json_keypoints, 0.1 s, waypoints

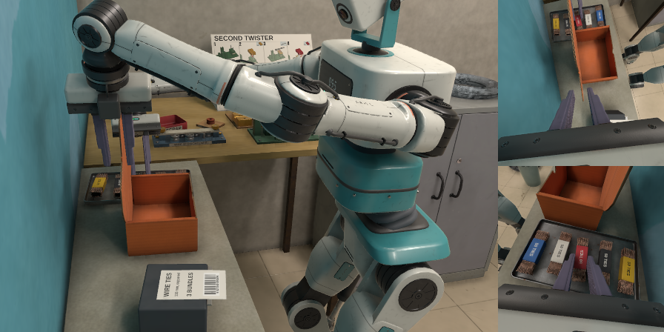R 589 -183 31, -7 64 -77, 99 10 0, 27. L 609 180 249, 0 -33 -94, -100 -1 1, 29. Base. Camera 532 988 610, -18 -89 -43, -98 18 4
{"right": {"points": [596.9, -260.0, 122.8, 565.4, -185.8, 30.8, 612.0, -181.1, 30.6]}, "left": {"points": [609.3, 219.8, 362.2, 584.5, 179.6, 249.3, 633.1, 180.2, 248.8]}, "base": [0.0, 0.0, 0.000]}

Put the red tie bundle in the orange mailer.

{"right": {"points": [591.3, -259.7, 150.5, 574.3, -183.5, 58.7, 594.2, -181.8, 58.7]}, "left": {"points": [608.3, 220.5, 362.5, 584.2, 179.3, 249.7, 632.8, 180.3, 249.4]}, "base": [-0.2, 0.1, 0.000]}
